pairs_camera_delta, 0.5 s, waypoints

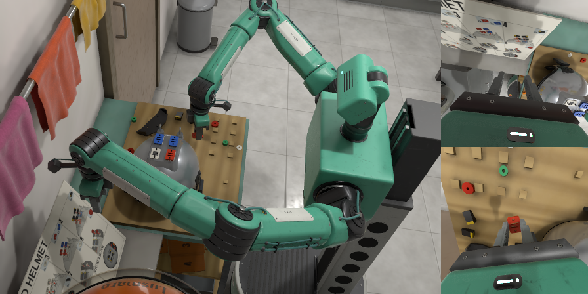R -81 -49 1687, -9 65 75, 21 75 -62, 25. L -314 137 1217, -9 65 76, 11 -75 65, 45. Base. Camera 1350, 10 -65 -75

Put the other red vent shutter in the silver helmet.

R: position x=-19 y=-46 z=-139 rotation rx=+3.2 ry=-21.5 rz=-25.0 grip=-3 | L: position x=+0 y=+0 z=+0 | base forward=+0 left=+0 turn_left=+0.0
